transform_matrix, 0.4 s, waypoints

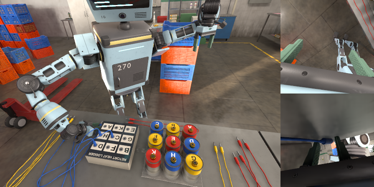R 214 -316 15, -38 74 -56, -89 -46 0, 35. L 328 377 439, 1 0 -100, 0 -100 0, 110. Base. Camera 904 -326 710, -74 35 -58, 45 89 -4
right matrix: 0.256 -0.888 -0.381 0.214 -0.494 -0.459 0.738 -0.316 -0.831 -0.001 -0.556 0.015; gripper: 0.035
left matrix: 1.000 0.000 0.006 0.328 0.000 -1.000 -0.005 0.377 0.006 0.005 -1.000 0.439; gripper: 0.110
base: 0.000 0.000 0.000

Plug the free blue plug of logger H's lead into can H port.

right matrix: 0.263 -0.888 -0.377 0.214 -0.494 -0.459 0.738 -0.316 -0.829 -0.008 -0.560 0.014; gripper: 0.002
left matrix: 1.000 0.000 0.005 0.328 0.000 -1.000 -0.004 0.376 0.005 0.004 -1.000 0.439
